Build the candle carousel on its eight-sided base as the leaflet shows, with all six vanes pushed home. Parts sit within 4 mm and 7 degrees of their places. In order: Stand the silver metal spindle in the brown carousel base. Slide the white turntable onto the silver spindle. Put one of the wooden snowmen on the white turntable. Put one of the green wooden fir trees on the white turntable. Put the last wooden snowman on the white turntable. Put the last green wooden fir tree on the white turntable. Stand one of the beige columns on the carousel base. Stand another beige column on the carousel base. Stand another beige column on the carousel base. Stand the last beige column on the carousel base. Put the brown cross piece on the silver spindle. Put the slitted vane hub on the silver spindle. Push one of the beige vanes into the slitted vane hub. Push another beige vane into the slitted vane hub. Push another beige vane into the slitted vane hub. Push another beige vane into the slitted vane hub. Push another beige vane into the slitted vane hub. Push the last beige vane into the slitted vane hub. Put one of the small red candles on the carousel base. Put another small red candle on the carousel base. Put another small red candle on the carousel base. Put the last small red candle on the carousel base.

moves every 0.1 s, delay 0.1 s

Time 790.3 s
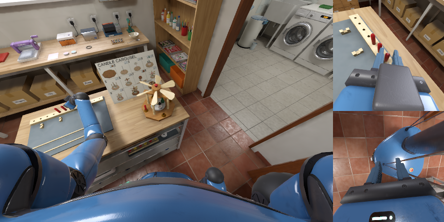C556 R554704238498594465421478443040e553635180 L322658369416550520523500597026e415635290

L500502500
L500500500500500500474
hold
hold
hold
hold
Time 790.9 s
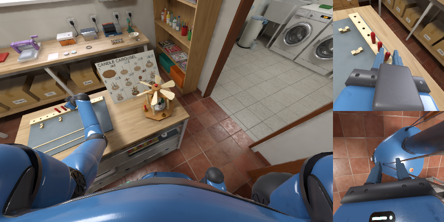C556 R554704238498594465421478443040e553635180 L322659369416550520523500597014e415635290

hold
hold
hold
L500486500
L501473500
L510472496
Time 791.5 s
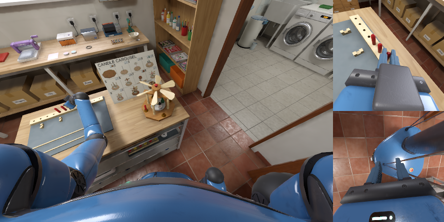C556 R554704238499594465421478443040e553635180 L322653369416550520523500597012e415634290

L521480490500500501500
L534487484
L544492481500501501500
L549496479500502501500
L550498479500503501500
